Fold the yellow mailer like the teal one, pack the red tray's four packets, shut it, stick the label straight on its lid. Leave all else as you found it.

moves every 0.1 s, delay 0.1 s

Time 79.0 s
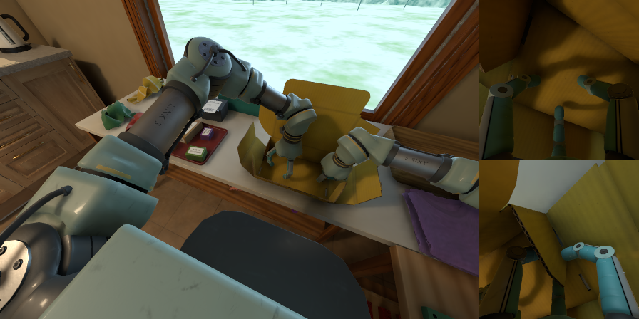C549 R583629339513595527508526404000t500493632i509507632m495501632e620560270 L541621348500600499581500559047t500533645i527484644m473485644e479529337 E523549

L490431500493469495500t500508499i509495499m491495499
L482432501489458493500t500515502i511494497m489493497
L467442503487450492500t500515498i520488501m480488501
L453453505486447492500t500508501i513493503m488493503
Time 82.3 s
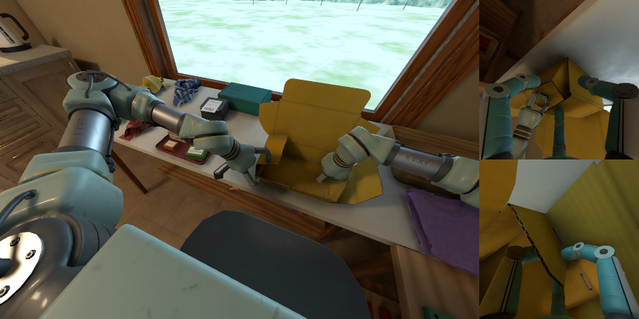C549 R583628339513595527509526404000t500493632i509507632m495501632e620560270 L516611333555580522427534560068t500542643i536480643m463477643e417550339 E523549

L517504522m503501500e512515505
L518506524m502502501
L520505522m501502501
L517506516500500503500i498500500m500502501
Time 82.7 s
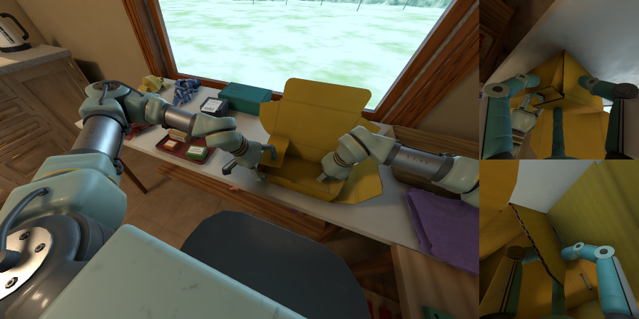C549 R583628339513595527508526404000t500493632i509507632m495501632e620559270 L523612341555581522427534559068t500542643i538480644m466478643e421553341 E523549

L511509509500501507500m500502501
L506511504500502512500i496499500m500502501
L505512502500503518500
L505512501499503523500i496500500
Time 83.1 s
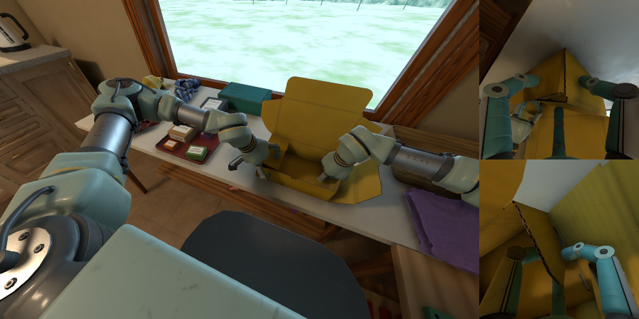C549 R583628339513595527508526404000t500493632i509507632m494501632e620559270 L525615343546586520425525561068t500542643i537478644m464479644e430551343 E523549

L505513501498503525500i496501500
L504510500497502521500i496502500m501501500
L502506500498501513500t500498500
Lm501501499
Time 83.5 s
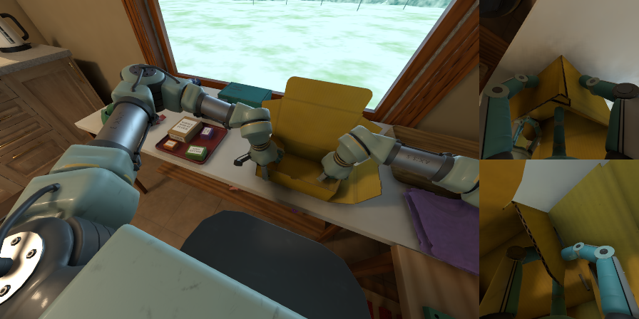C549 R583628339513595527508526404000t500493632i509507632m494501632e620559270 L525619343524596517423508563068t500543643i536478644m464479644e444545345 E523549

L500501500500500502500i496502499
Lt500497500i496503499e505496500
L500500499t500497500
hold
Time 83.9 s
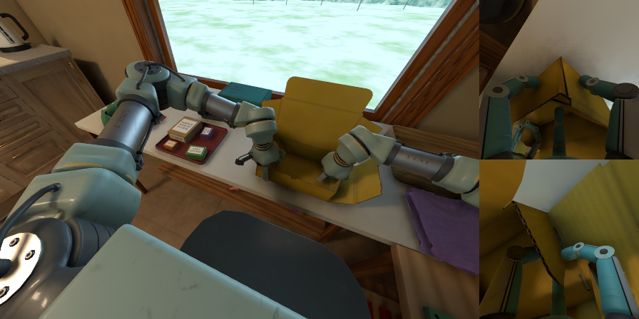C549 R583628339513595527508526404000t500493632i509507632m494501632e620559270 L525620343522596517422507563068t500543644i536478643m464479644e446544345 E523549

Lt500496500
Li495504499m503502499
L497499501500503501500t500491499i491506498m509505498
L495500502500505502500t500487497i485510496m515509496
L494502502501504502500t500485496i483511495m516509495
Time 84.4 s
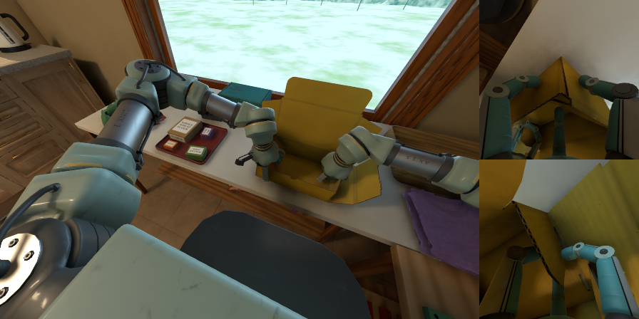C549 R583628339513595527508526404000t500493632i509507632m494501632e620559270 L525620343522596517423506564064t500541644i535479643m467481643e445543345 E523549

L496505500501502502500m511507497
L496507499501501503500t500489496i487509495m504503498
L496508498500500503500t500490496m500501500
L496508498500500503500i491508495m500501499
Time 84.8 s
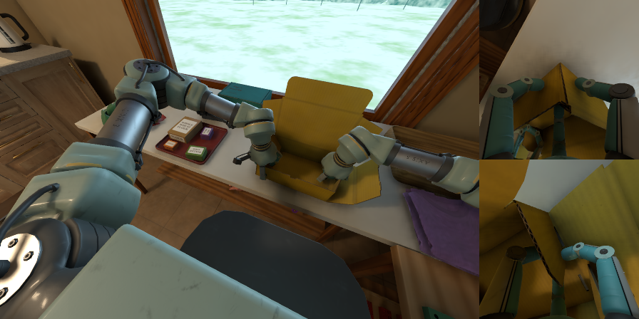C549 R583628339513595527508526404000t500493632i509507632m494501632e620559270 L523622344519597517425503566045t500534641i527484641m477486640e446543345 E523549

L495506498501499503500t500492496m501502498
L495505498501501503500
L494504498501503503500i496505497m504504497
L494503498501504504500m505504497
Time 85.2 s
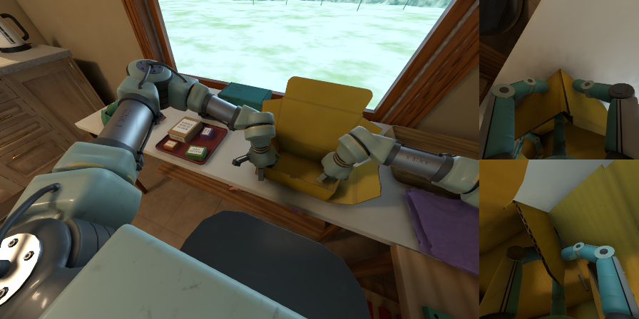C549 R583628339513595527508526404000t500493632i509507632m494501632e620559270 L522623343517597517425501567042t500531639i524487638m475485639e446543345 E523549

L493502497501504504500t500496498i497502498m506505497
L493502497501504504500t500495496i494503491m509507489
L493501497501505504500t500493491i494502491m509507489
L493501498501505504500t500493490m509507489
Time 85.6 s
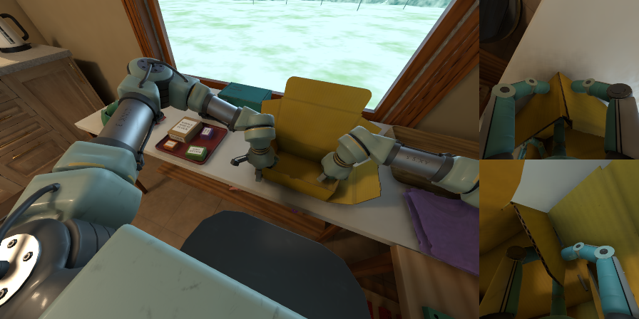C549 R583628339513595527508526404000t500493632i509507632m495501632e620559270 L520624343514597518429497571037t500529637i521489634m477486636e447542345 E523549

L493499498501504504500t500490491i494503496m509508494
L492499497501504504500t500491494i495503498m508507496
L493499497501504504500t500492496
L494499497501504503500m508508495
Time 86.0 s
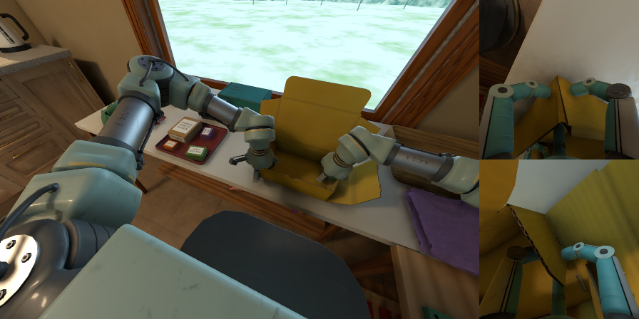C549 R582628339513595527509526404000t500493632i509507632m495501632e620559270 L518624342511598518434493574032t500525632i518489630m478487632e448541344 E523549

L495499498
Lm509508494
Li498502499
hold
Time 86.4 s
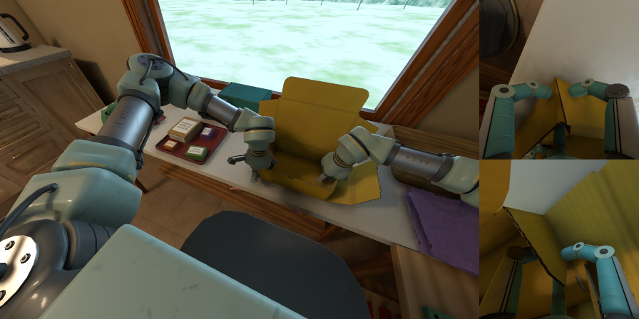C549 R582628339513595527509526404000t500493632i509507632m495501632e620559270 L517625342509598519436491576030t500524631i517489630m478487632e448541344 E523549

hold
R501500499500500500500t500507495i490493493m511495492
R500499500t500501500i499500500m501500500
R500498500t500498500i501501500m499501500 Lm509508494
R500497500t500497500i502502500m498501500 Li499501500
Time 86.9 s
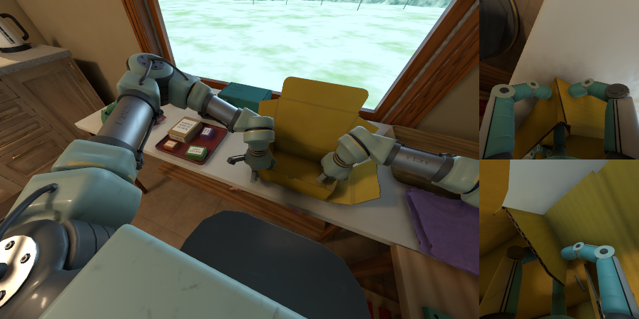C549 R582628339513595527509526404003t500491633i510507632m493502632e620559270 L516625342509598519436491576030t500524631i517489630m478488632e447541344 E523549

R500493499t500496499i504502500m497502499 Lt500496498i500500501m508507495
R499488497t500492500i508504500m491505500 Lt500497498i502499501m506506495
R498477496t500488500i512506500m488508500
R498467494i509504501 Lm505506496
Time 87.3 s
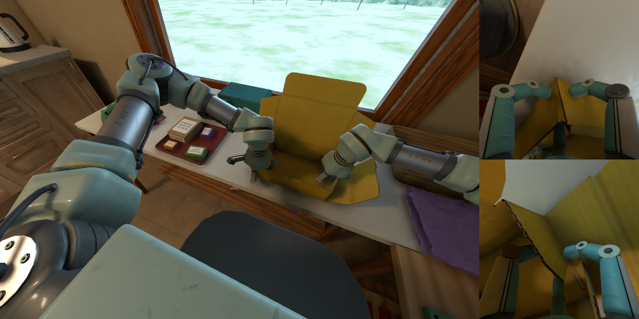C549 R582625338513595527509526404018t500483632i517511632m487506632e620557270 L516625342509598519436491576031t500525631i519488631m479488631e447540344 E523549

R497457494i503501501 Lt500498499i499501498m503504498
R497455493 Lt500499499i500501499m502502499
R497467495m499501501
R498482496
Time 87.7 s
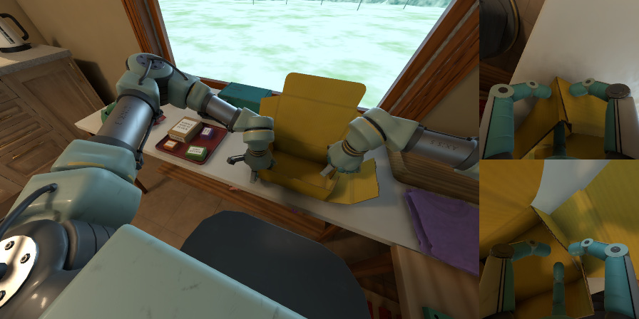C549 R581611336513595527509526404029t500477632i520512633m481510632e621548269 L516625342509598519436491576031t500526632i519489630m479488631e447540344 E523549

Lt500495499i498501500m505504499
hold
hold
Li498501499m504504499
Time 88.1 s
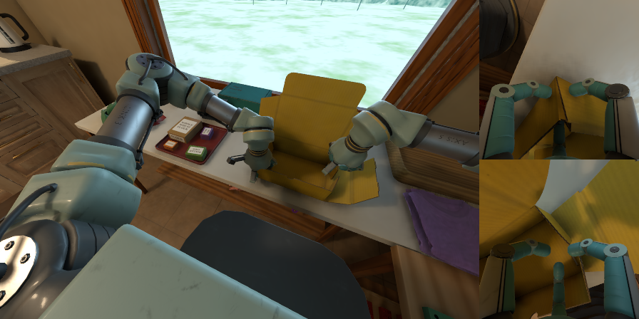C549 R581610336513595527509526404029t500477632i520512633m480511633e621548269 L516624342509598519436491576030t500525632i518489631m480488632e447540344 E523549

Lt500495498i496502497m504505498
Lt500494498i495503496m505505498
Li494504495m506506497
R499498499 Lt500495498i495504496m505505498
hold
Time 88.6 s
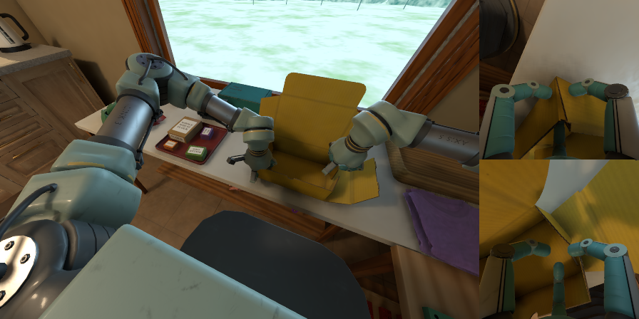C549 R581610336513595527509526404029t500477632i520512633m480511633e621548269 L516624342509598519436491576029t500524633i517490630m480489633e447540344 E523549

Lm504504498
Lt500494498i494504495m505504497
Lt500495499i495503497m505503498
Lt500495498i494504495m505504497
R495493502499507503500t500505501i496497500m505498500 Li495504496
R487483506497519508500 Lt500495498i494505495m506504497
R477476511495530512500i495497500m505498500 Li495503497m505503498
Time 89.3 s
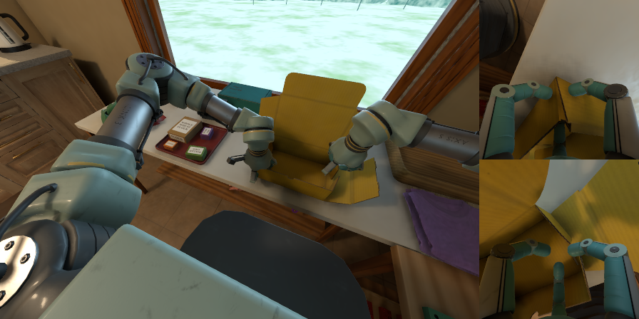C549 R580608337512596525500525403023t500481633i517510633m483510633e620547270 L516624342509598519436491576028t500524633i517490629m480489633e447540344 E523549

R469475514494536515500t500504500i495497500m505497500
R464480516493538516500t500504500i495497500m505497500 Lt500496499
R462484517493539516500t500504500i495497500m505497500 Lt500496498i495504496
R461488518493539516500t500504500i495497500m505497500 Lt500495498i493505495m506503497
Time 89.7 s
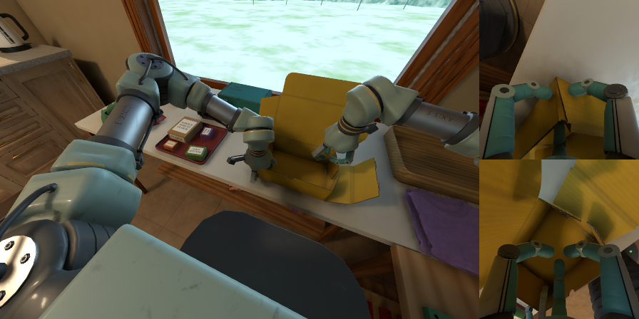C549 R568601342502599514455513412012t500485633i512507633m489507633e611546279 L516624342509598519436491576028t500524633i517490629m480489633e447540344 E523549

R461490518493539515500t500505500i495497500m505497500 Li492506494m507504497
R461493518493539515500t500505499i495497499m505497499 Lt500494498i492506493m508504497
R461494518494539516500t500505499i495497499m505497499
R461496518494539516500t500505500i496498500 Lm506504497
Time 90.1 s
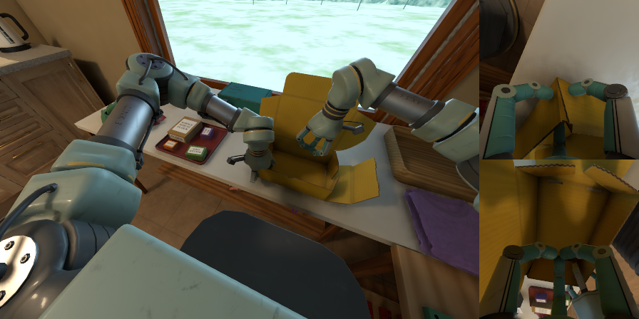C549 R556598348490599508422497437001t500490633i507504633m493504633e601550287 L516625342509598519436491576026t500524633i515491628m481489633e447540344 E523549

R461497518494539516500t500505500
R461500518493539516500t500501499i497499498
R461501518494539516500t500503497i495497496m506497496 Li494504495
R462504518494539516500i494497496m506496496
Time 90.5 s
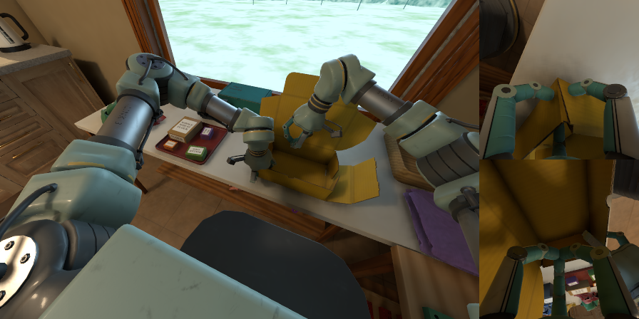C549 R540598355473596509404475486000t500492633i507503634m493504634e593557292 L516625342509598519436491576025t500523634i515492627m481489633e447540344 E523549

R462506518494539516500
R463509518494536515500e472531509
R463512518495530512500
R468514516497521509500
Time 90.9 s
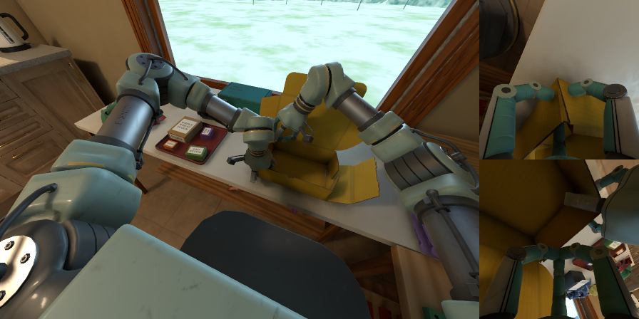C549 R528601361463592515411460524000t500492633i507503634m494503634e584567295 L516625342509598519436491576025t500523634i515492627m481489633e448540344 E523549

R474513513498512505500
R484513508
R492513504 Lm505505497
R498514500501500500500
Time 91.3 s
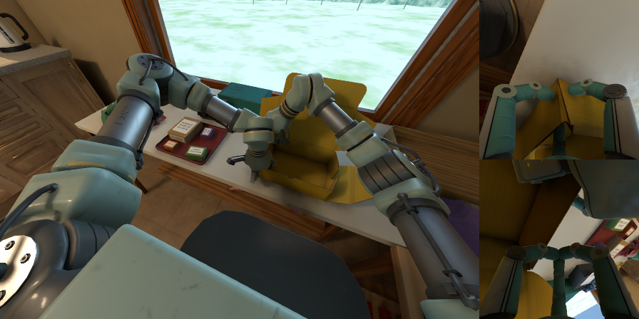C549 R520606366460590518418456538000t500492633i507503634m494503634e577571296 L517625342509598519436491576025t500523634i514492627m481489633e448541344 E523549

R501513498
R502512497
R502512498t500505498i491496494m509495494
R502513498t500510493i484491486m516490486 Lt500491496i492505495m508506496
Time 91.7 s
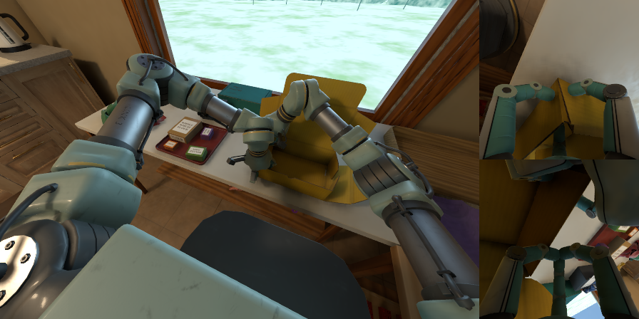C549 R520609367460590519418456537000t500494632i507504634m494504634e577573296 L516625342509598519436491576024t500523634i514492627m482490633e448541345 E523549

R501515498t500514489i478488478m522487478 L499499499
R501516498t500513489i479487479m521486478 L499499499
R501516499i480487480m520486479 L498499498
R501518499t500512489 L498499498
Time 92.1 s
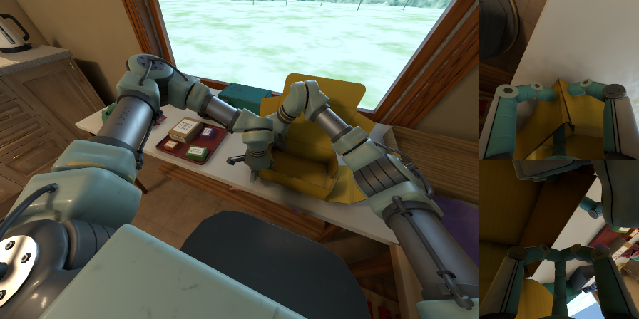C549 R520609367461590519418456537000t500495631i505505632m495505632e578573297 L516625342509598519436491576020t500522634i512493627m484492632e447541345 E523549

R501519499i481487480m519486480 L498499498t500490496i493505495m506504497
R501520499t500511489 L498499499
R500521499i482487480m518486480 L498499499t500490496i494505496m504503499
R500521499t500510490i483487481 Lt500490496i494505497
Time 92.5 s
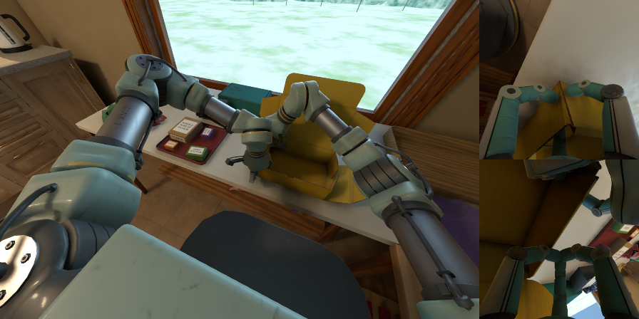C549 R521610367461590519418456537000t500495630i506505632m495505632e578574297 L515625342509598519436491576012t500519634i509495625m489494630e447541345 E523549

R500521499m517486481 Li494505497m503502500
Rm517486482 L500499500t500490495
R500521499t500509491i484487483m516486482 Li494505496m504503499
R500521499
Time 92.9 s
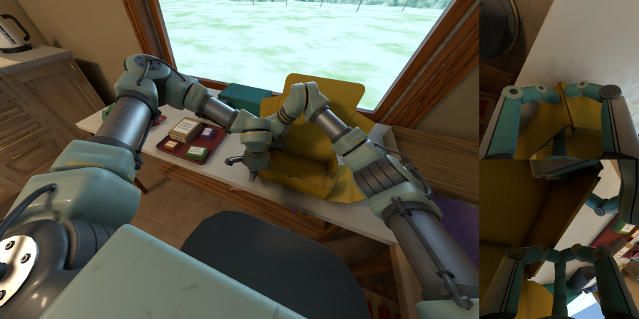C549 R521610368461590519418456537000t500495629i506505630m494505630e578574297 L515625342509598519436491576010t500518635i507495626m488494633e446541346 E523549

hold
Rt500509492i485487484m515486484
Rm515486484
Rt500508492
Ri486487484m514486484
R500520499
R500513499t500508493
R499506499i487488485m513487485
R498501500t500508493
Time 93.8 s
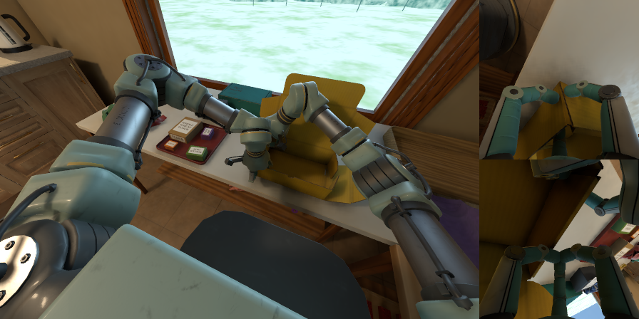C549 R521610367461590519418457537000t500494628i506504629m494504629e577573297 L515625342509598519436491576010t500518635i507495626m488494633e446541345 E523549

R498497499t500508493
R498496499t500508493
R498496498t500505495i491491490m509491490
Rt500492504i509502504m491501504 Lt500493496i495506495m504501497
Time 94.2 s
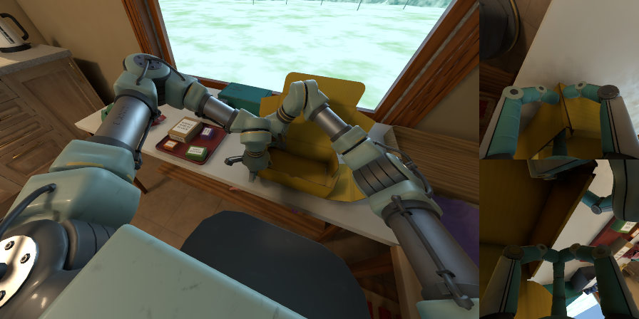C549 R520609367461590518418457538000t500492628i506502628m494502629e577573296 L515625341509598519436491576008t500515634i507495626m489496632e446541344 E523549

Rt500493504i507501504m493501504
R501503498t500493504i507502504
R502509498t500496503i503502502
R503514497t500497503i500501501m500501501
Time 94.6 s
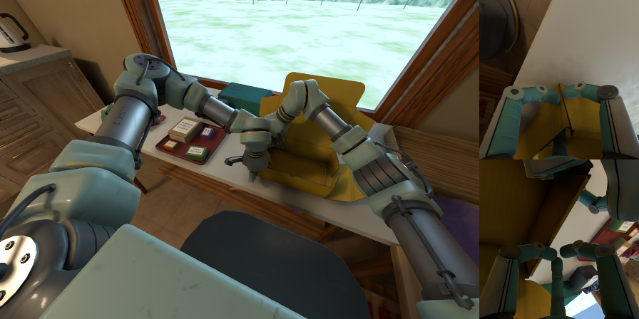C549 R520610367460590519418456537008t500490627i513504632m488503632e577573296 L515625341509598519436491576007t500515634i506496626m488495632e446541344 E523549

R503517497t500497504i499501500m502501500 Lt500497497i498502499m504500498
R503520498t500493505i498501498m502501498 Lt500496497i498503499
R502521498t500498503i490496491m510496491 Lt500495497i497503498m505500498
R501521499t500501502i484492485m517492484 Li496504496m506501497
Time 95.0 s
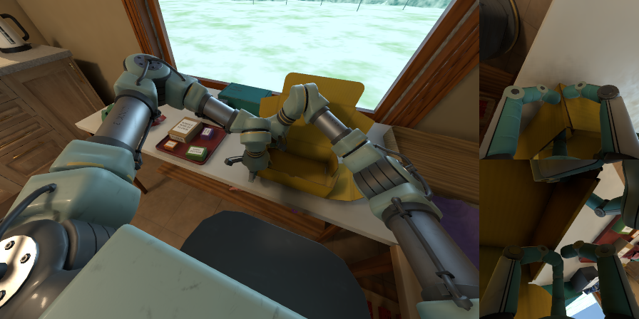C549 R521612367460590519418456537001t500495620i510504630m490504631e578575296 L515625341509598519436491576007t500515634i506497626m488495633e446541345 E523549

R500521499t500501505i483491485m517491484 Lt500494496i495504495
R500518499t500498509i486492488m514491487 L501499499
R500516499t500496512i487492489m513491488
hold
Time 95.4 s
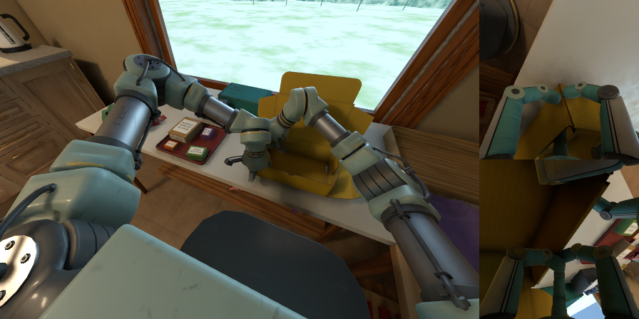C549 R521613367460590520418456537000t500500615i507504628m494504628e578576296 L515625342509598519436491576007t500515634i506497626m488496632e446541345 E523549

Ri486492489m514491488
Rt500496512
Ri487492489m513491488
Rt500497512i485491489m515491488
hold
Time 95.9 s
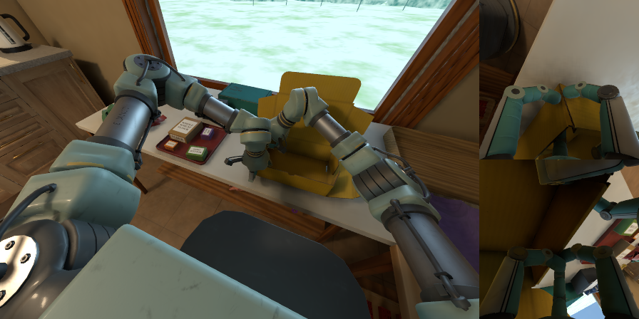C549 R521613367460590520418456537000t500501616i507504628m494504629e578576296 L515625342509598519435491576007t500515634i506497626m488496632e446541345 E523549

Lt500495497i497502498m505499498
Rt500497511i484490487m516489486 Lt500496497i498501499m504499498
Li499500500
Lt500497498i500500501m503498499
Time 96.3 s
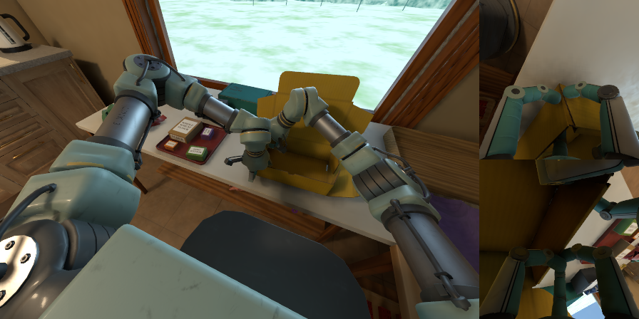C549 R521613367460590520418455537000t500502617i506505630m494505630e578576296 L515625342509598519435491576007t500516634i506497626m488496632e446541345 E523549

Rt500497510i483489486m517489485
Li501499502
Lm502498499
Lt500496497i502498503m503498498
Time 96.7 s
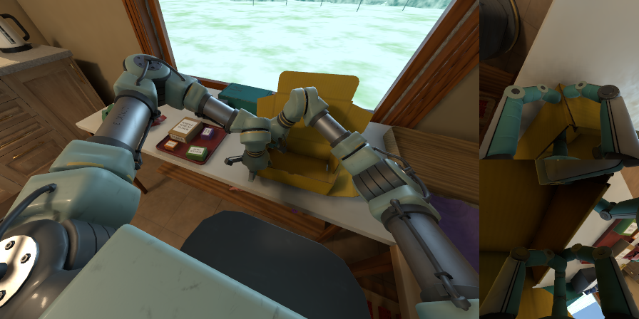C549 R521613367460589520418455537000t500503617i506505630m495505630e578576296 L515625342509598519435491576008t500516634i507497627m488496632e446541345 E523549

hold
Lm504498498
hold
Lt500497497
Lt500496497i499500500m505499498
Lt500493495i496502497m508501496
Lt500492495i495503496m509501495
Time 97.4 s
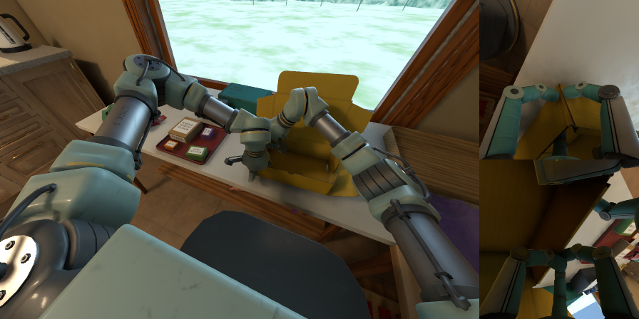C549 R521613367460589520418455537000t500503617i506505630m495505630e578576296 L515625342509598519435491576008t500516633i507496628m488496631e446541345 E523549

Lt500490494i494504496m510502495
Lt500491495i494504495m509501497
Li493505494
Lt500491495i493505492m509500497
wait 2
R499506499
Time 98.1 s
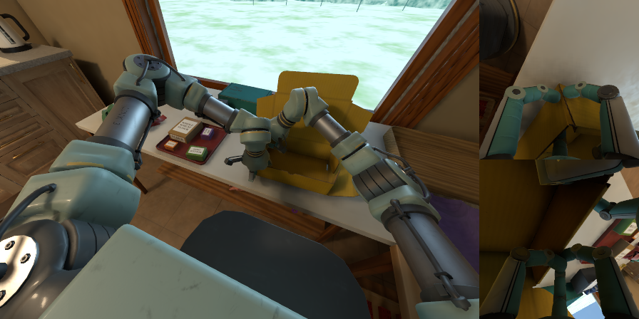C549 R521613367460589520418455537000t500503617i506505630m495505630e578576296 L515625342509598519435491576007t500515634i506497628m488496632e446541345 E523549

R498495500 Lt500492496i492505492m508500497
R497490500t500498508i483489484m518488483
R497487500t500500507i482489483
R497488499
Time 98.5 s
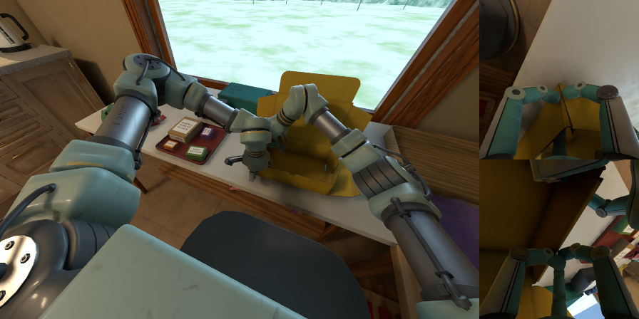C549 R520611367460590518418456538000t500501619i506503632m495503632e577574296 L515625341509598519436491576007t500514634i506495628m488495633e446540344 E523549

R499491498t500490514i497499501m501499501
R500495498t500492513
Rt500493512m502499499
Rt500496509
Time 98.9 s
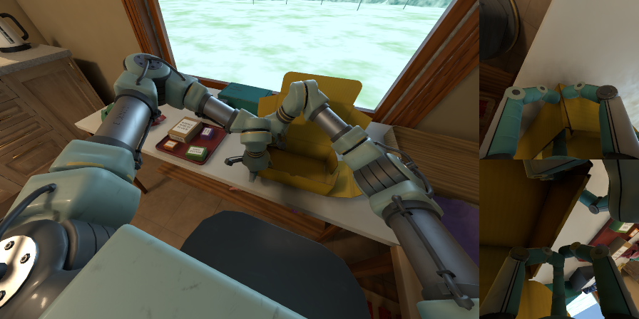C549 R520609367460590519418456537000t500501625i508503636m492503637e577573296 L515625341509598519436491576007t500514634i506495628m488495633e446541344 E523549

Rt500495506i490496492m510496492
Rt500499503i483492485m516492485
Rt500495505i489495491m511495491
R501499498t500493507i493497494m507497494
Rt500493508
R502502498 Lt500494497m509501496
R502507498
R502511498
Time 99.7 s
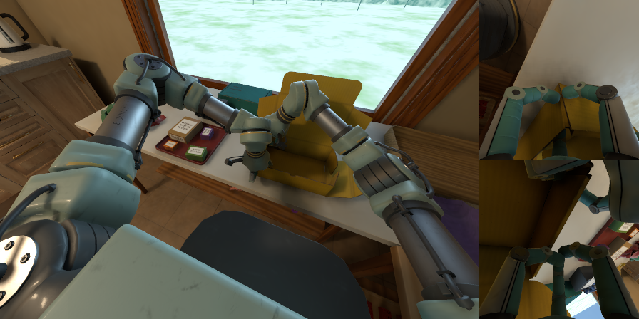C549 R520610366460590519418456537000t500500624i508503636m493503636e578573296 L515625341509598519436491576007t500514634i506495628m488495633e446541344 E523549

R502513498
R502514497t500497506i488495490m512494490
R502517498t500501503i481490482m518490482
R502519498t500503502i477487475m523487475
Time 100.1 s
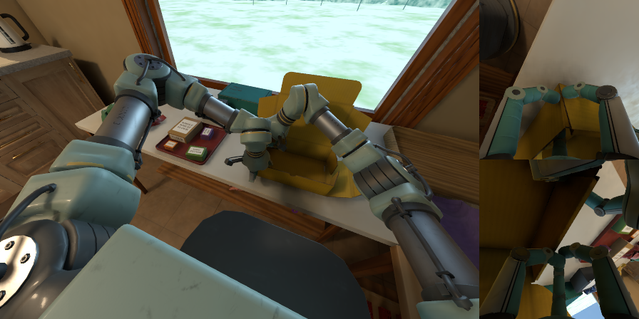C549 R521612367460590519418456537000t500503621i507503635m494503635e578575296 L515625341509598519436491576007t500514634i505496628m488495634e446541345 E523549

R501519498t500500505i477488477m523488476
R501519498m523488477 L501499499
hold
R500519499
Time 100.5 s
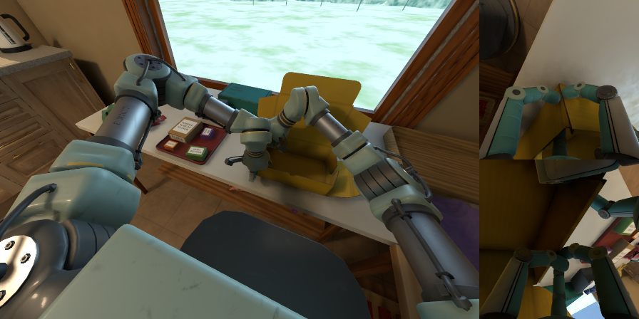C549 R521613367460590520418455536000t500507618i505502633m495503633e579576296 L515625342509598519435491576007t500514634i505496628m488495634e446541345 E523549

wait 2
R500520499 L501500499
R500521499
R500522499 L500501499
R500523499 L500502499
hold
R500524499 L501503499
hold
Rt500497508
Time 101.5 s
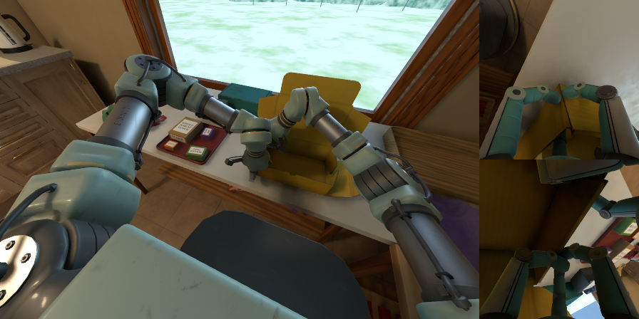C549 R522613368460589520418455536000t500507617i505503633m495503633e579576297 L515625342509598519435491576007t500514634i505496627m487495634e447541346 E523549

hold
hold
R499524499
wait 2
R500525499 L500504500
R500526499 Lm511500495
R501527498 L500505500
R501528498 L500506500
hold
R501529498 L500506500
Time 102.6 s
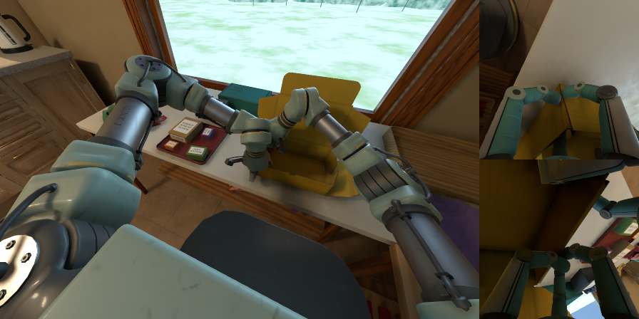C549 R522613368460589520418455536000t500508617i505504633m495504634e579576297 L515625342509598520435491576007t500514634i505497626m487496633e447542346 E523549

hold
Rm523485477 L500506500
Rt500493513i480487479m520486479
Ri480487480m519486480
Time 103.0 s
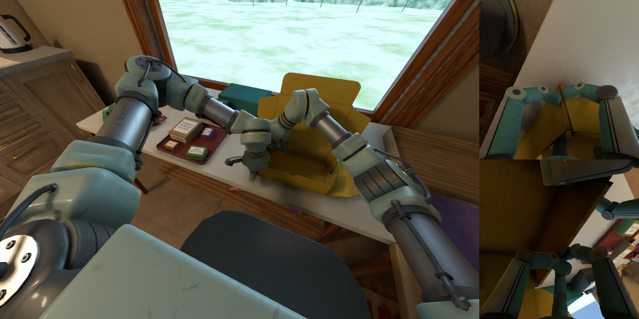C549 R522614368460589520418455536000t500510614i505505634m495505634e579577297 L515625342509598520435491576006t500514634i505497626m487496633e447542346 E523549

hold
Ri480486479m520486479
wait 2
R500526499 L500507500
R501527499
L500508500
